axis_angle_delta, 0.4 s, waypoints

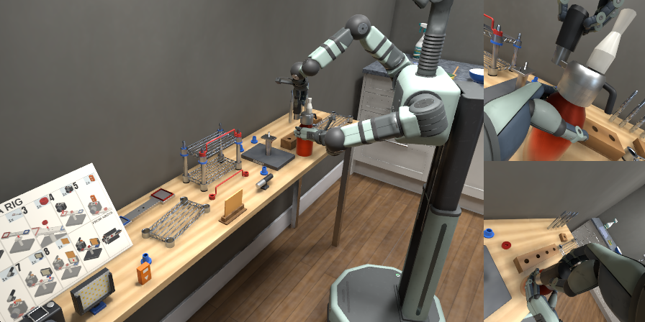R 495 -226 256, 2 -1 -100, -16 -99 0, 26, tips 14 20 104, 18 60 105, 3 58 105, -10 53 102. L 450 -265 120, 13 -95 -27, -99 -13 -1, 69, tips 14 2 105, 18 -82 106, 3 -79 107, -10 -81 104. Base. Camera 428 1490 914, 16 -86 -49, -98 -18 1

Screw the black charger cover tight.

right position: 0.1 0.1 0.0; rotation: 0.02 0.00 -1.00 50.6; gripper: 1.2; thumb: 0.3 2.9 -1.1; index: -0.1 -1.8 -0.6; middle: 0.1 -0.9 -0.3; ring: 0.0 0.0 0.0
left position: 0.0 0.0 -0.1; rotation: 0.17 -0.55 0.82 0.2; gripper: 5.4; thumb: -0.2 -3.6 -0.1; index: -0.1 1.4 0.2; middle: 0.1 1.5 -0.2; ring: 0.0 0.8 0.1
base: 0.0 0.0 0.0
